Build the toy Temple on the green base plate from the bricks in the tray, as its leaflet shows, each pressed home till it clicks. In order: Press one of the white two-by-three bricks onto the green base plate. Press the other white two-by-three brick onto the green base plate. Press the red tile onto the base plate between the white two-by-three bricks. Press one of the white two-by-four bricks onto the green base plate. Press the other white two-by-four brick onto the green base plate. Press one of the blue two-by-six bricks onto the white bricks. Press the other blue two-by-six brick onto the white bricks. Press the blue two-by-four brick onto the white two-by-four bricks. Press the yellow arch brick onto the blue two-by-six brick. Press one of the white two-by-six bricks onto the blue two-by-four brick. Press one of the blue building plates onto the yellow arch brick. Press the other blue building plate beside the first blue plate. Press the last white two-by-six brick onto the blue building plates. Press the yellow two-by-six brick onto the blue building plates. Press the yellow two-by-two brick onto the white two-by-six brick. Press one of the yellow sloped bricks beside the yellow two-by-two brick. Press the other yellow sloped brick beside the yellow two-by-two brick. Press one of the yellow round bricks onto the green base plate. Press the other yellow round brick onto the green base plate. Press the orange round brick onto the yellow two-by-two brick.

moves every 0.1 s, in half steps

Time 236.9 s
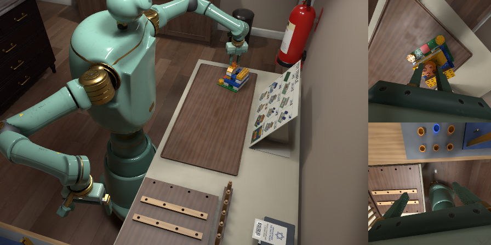C546 R433719366500600501401500511110e370671401 L577742602500600500599500516031e513665627

L498502501
hold
hold
L500502500501500502513
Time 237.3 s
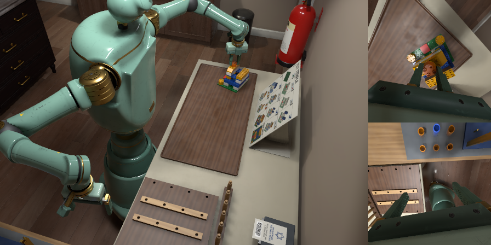C546 R433719366500600500401500511110e370671401 L577742602500600500599500516033e513665627

hold
hold
hold
L498492501e502488499
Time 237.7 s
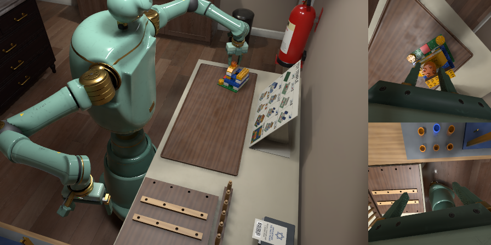C546 R433719366500600500401500511110e370671401 L577742602499600500599500516044e513665627

L500480500e495486503
L497460497500500500540
L492440494500500500540
L483424490500500500540
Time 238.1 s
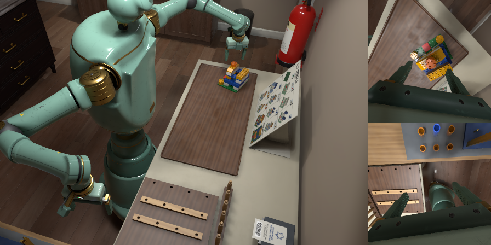C546 R433719366500600500401500511110e370671401 L576732601500600500599500516084e511662628

L470414481498500501526
L464412474
L465422476
L472440481
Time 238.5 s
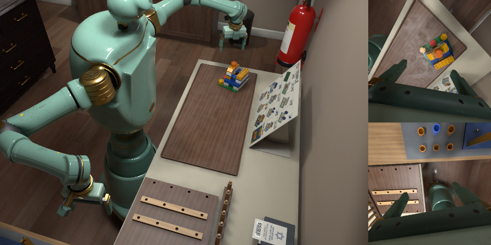C546 R433719366500600500401500511110e370671401 L570715597501600500599499516110e506658632

L482460486
L490476492
hold
L498498499
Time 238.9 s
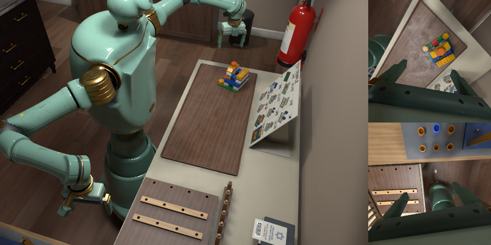C546 R433719366500600500401500511110e370671401 L567710595500600500599500516110e505658632

hold
hold
hold
hold
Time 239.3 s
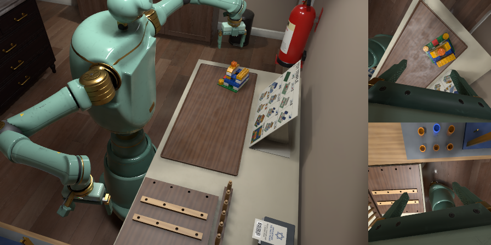C546 R433719366500600500401500511110e370671401 L567710595500600500599500516110e505657632

hold
hold
hold
hold
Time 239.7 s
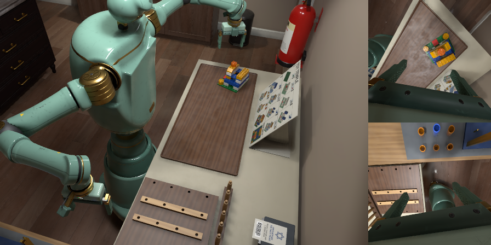C546 R433719366500600500401500511110e370671401 L567710595500600500599500516110e505657632

done
